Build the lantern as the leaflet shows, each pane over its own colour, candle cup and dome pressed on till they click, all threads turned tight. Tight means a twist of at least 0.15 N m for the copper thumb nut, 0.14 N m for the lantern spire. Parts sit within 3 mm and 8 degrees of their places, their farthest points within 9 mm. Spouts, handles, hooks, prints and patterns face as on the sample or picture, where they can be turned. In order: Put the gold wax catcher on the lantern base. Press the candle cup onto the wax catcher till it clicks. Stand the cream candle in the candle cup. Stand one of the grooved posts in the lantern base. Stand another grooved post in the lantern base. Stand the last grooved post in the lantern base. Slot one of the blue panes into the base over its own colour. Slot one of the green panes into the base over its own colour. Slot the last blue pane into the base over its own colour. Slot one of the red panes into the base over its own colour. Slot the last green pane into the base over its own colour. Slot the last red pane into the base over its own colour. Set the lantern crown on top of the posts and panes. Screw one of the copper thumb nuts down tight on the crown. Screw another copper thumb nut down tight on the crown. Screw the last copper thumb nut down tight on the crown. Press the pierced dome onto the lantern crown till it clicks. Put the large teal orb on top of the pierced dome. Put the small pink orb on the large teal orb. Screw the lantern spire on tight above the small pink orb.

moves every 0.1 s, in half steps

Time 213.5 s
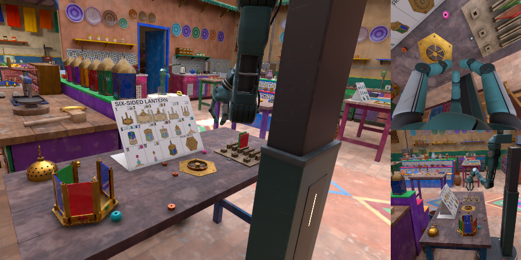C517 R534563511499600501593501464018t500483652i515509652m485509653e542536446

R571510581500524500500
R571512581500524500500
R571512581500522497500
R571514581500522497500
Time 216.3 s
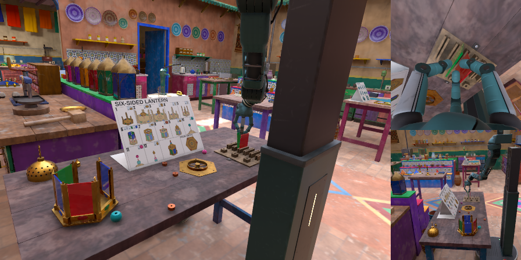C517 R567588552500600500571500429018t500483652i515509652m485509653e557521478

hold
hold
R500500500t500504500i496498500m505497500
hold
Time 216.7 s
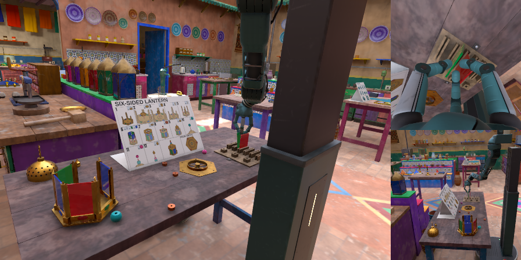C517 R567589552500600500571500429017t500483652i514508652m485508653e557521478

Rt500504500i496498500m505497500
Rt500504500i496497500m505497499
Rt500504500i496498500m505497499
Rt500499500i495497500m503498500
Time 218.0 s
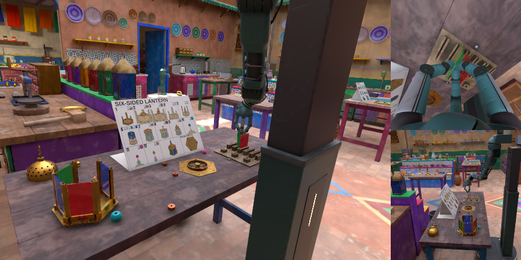C517 R567589552500600500570500429001t500488652i506504652m494504651e557521478

R500488500
R500474500
R500464500500498500500
R499462499500494500500
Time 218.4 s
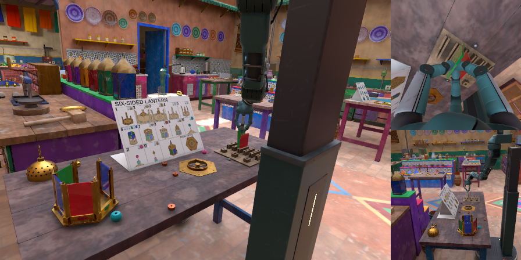C517 R567584552500600500571500429001t500488652i506504652m494503651e557522477

R496462498500484500500
R490468495501474499500
R482480492507468496500
R474492486510466493500
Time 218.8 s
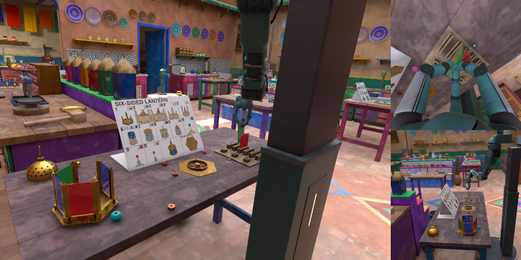C517 R565578551502600503582500442001t500488652i506504652m494503651e556522477

R468496483512466492500
R464494481513466491500
R466496480513466491500
R466496480513464491500
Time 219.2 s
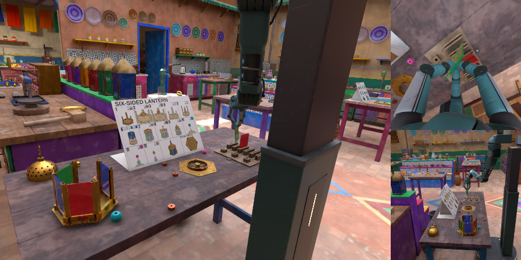C517 R558577547506599513593499464001t500488652i506504652m494503651e552527471

R466496480513464491500
R465496483515466492500
R465496483515466492500
R466496480515466489500
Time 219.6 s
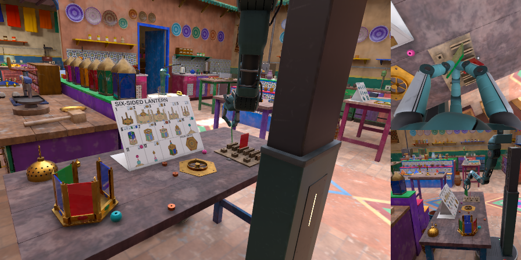C517 R551576544508596526599495489001t500488652i506504652m494503651e548530464

R466496480513466491500
R467496481513466491500
R467496481513466491500
R466498480513466491500
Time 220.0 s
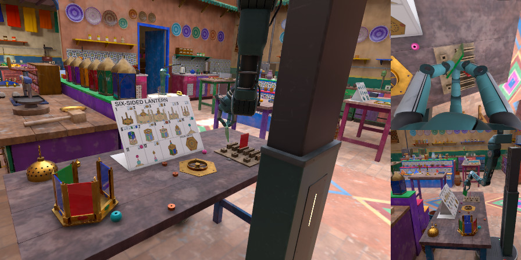C517 R544575540507592538598487514001t500488652i506504652m494503651e545533458

R467496481515466492500
R467496481515464492500
R468496480513464491500
R470496482513466491500
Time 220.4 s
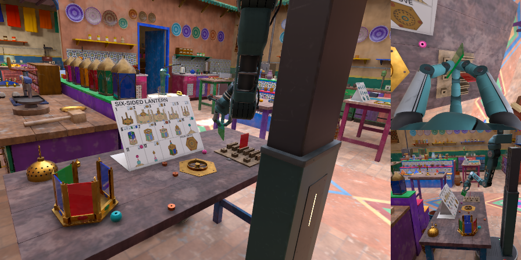C517 R537574536502588548590478537001t500488652i506504652m494503651e542535452

R471496480513466491500
R471496480513466491500
R471496480515466489500
R470496479515466489500
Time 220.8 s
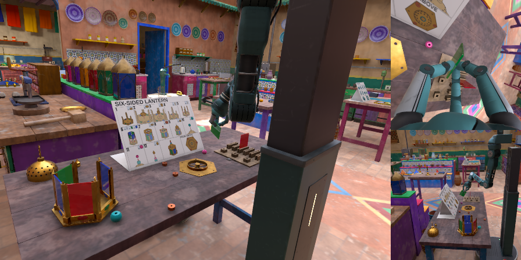C517 R531573533495583556579469553001t500488652i506504652m494503651e541536446

R467496476513466488500
R464496473513468485500
R463494474512468484500
R464494473512468484500
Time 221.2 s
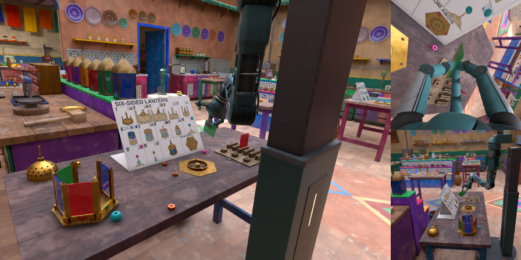C517 R523572527488577562557454568001t500488652i506504652m494503651e539537440

R466494472512468484500
R467494473512468484500
R467494473512468484500
R469494472513468485500
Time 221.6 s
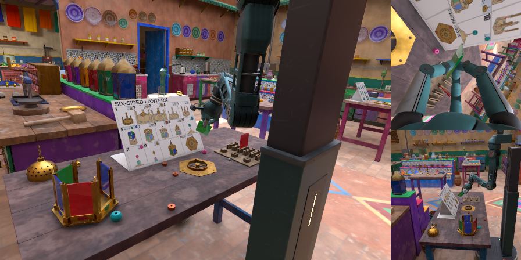C517 R516570522483574566537443573001t500488652i506504652m494503651e539537434

R469496472513468485500
R469494472512466484500
R470494470512466484500
R472494472512468484500
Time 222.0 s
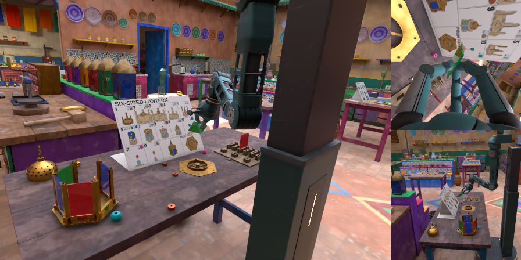C517 R508569515474569567508432573001t500488652i506504652m494503651e540537429

R473494473512468484500
R471494475513468485500
R472494472513468485500
R472494469512468484500
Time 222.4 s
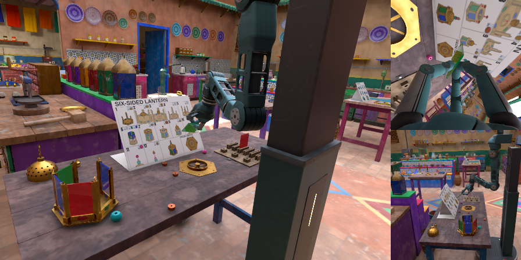C517 R502568510466566567483426565001t500488652i506504652m494503651e542537424

R470492467512468484500
R469492466513468485500
R469492466513466485500
R469494466512466484500
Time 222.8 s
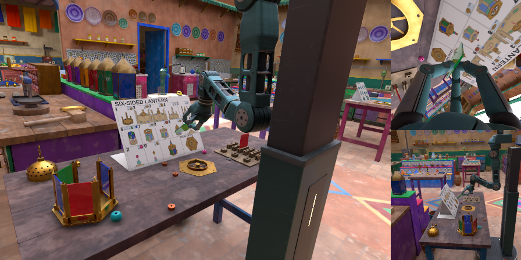C517 R495566502458565564460424551001t500488652i506504652m494503651e545537421

R470492467512468484500
R473492468513468485500
R475492466513468485500
R473492465515468484500
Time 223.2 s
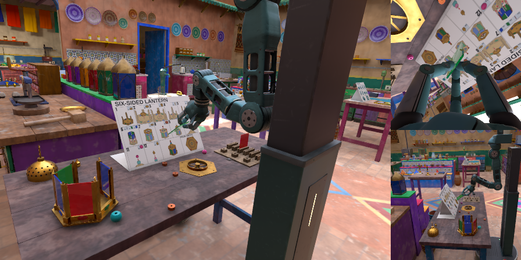C517 R489565495451564559441426532001t500488652i506504652m494503651e549536421

R472492466512468484500
R473492468512468484500
R473492468513468485500
R475492466513466485500
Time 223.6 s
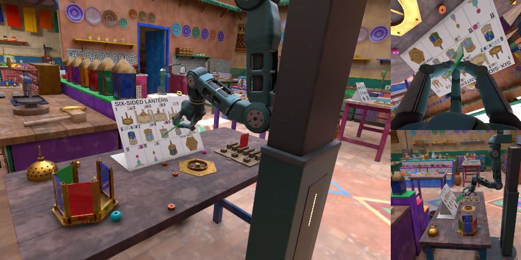C517 R483563488446565553427432509001t500488652i506504652m494503651e552536422

R475492466513466485500
R475492466515468487500
R475492463516468488500
R475492463515466489500
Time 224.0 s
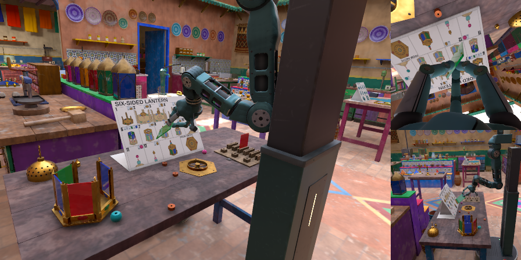C517 R478561480440565547421441483001t500488652i506504652m494503651e554536424

R475492463513466488500
R475490466515468487500
R475490466515468487500
R475492463513466488500
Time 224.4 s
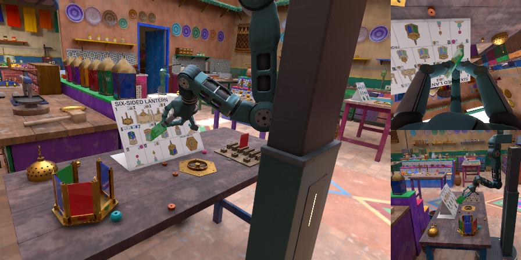C517 R472559472437567539423451458001t500488652i506504652m494503651e555536427

R475492463513466488500
R478490464516466488500
R478490464515466487500
R476492465513468485500
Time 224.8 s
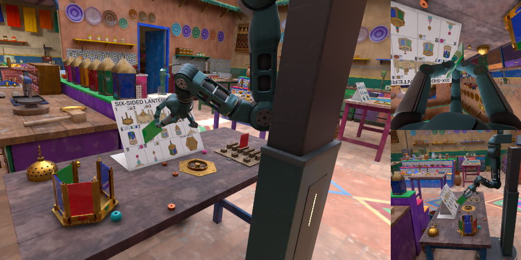C517 R468558465435569531431463438001t500488652i506504652m494503651e554536429

R479492468511468485500
R480494469509468483500
R480492469508468482500
R479492468509468481500
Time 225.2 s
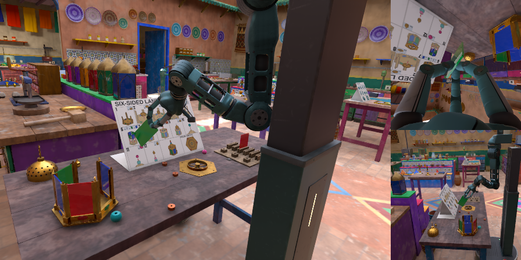C517 R463556457438576520446477419001t500488652i506504652m494503651e549537431

R479492468511466482500
R480492467511466482500
R480492467509468483500
R480492467509468483500
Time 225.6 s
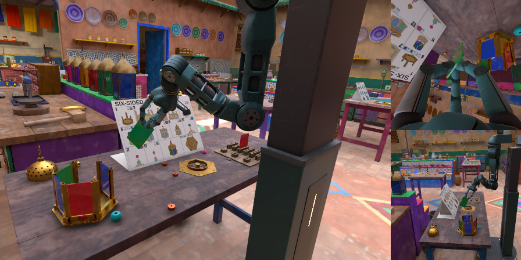C517 R459555450445583512466490407001t500488652i506504652m494503651e542537431

R480492467511468482500
R480492467509468481500
R480494464508468482500
R482494465509470483500
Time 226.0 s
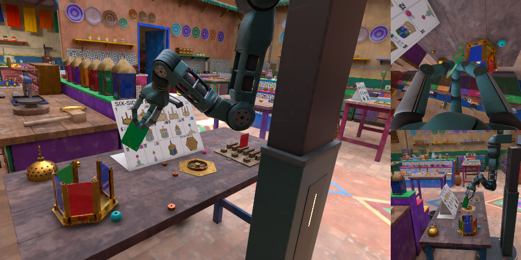C517 R455553442455589506488500401001t500488652i506504652m494503651e534537430

R488494478506480489500
hold
hold
hold
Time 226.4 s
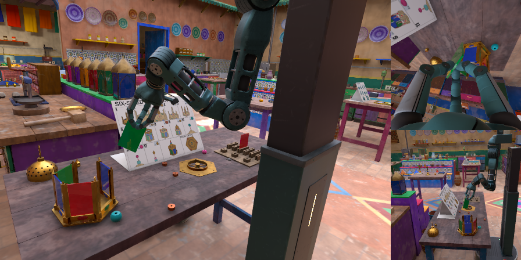C517 R453553439459591504497503400001t500488652i506504652m494503651e531537429

hold
R492498485503486494500
R486496470508472488500
R482494462509466486500
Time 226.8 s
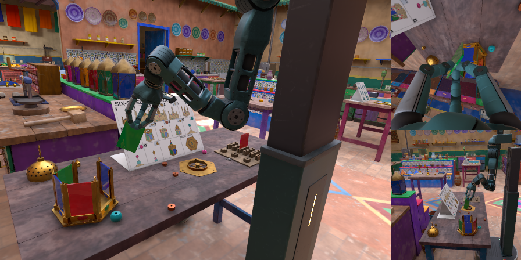C517 R452552436462593503507506400001t500488652i506504652m494503651e529537429

R482492465506464489500
R485492465508462490500
R486494467508464490500
R487494465508464490500
